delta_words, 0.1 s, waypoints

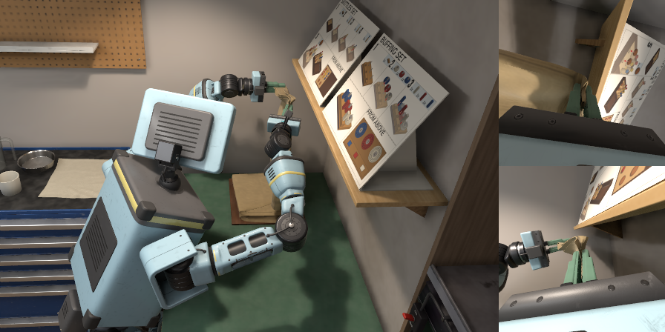R 175 710 1437, 23 -20 95, 97 -1 -24, 5. L 158 697 1594, 99 4 13, 5 -100 -2, 8. Base. Camera 1241, 2 56 83, 100 -4 0

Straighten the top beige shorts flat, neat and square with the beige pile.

R right 6 away 33 ccw 3 close 5 L right 8 up 2 away 34 ccw 1 tipleft 4 close 4 B500500500
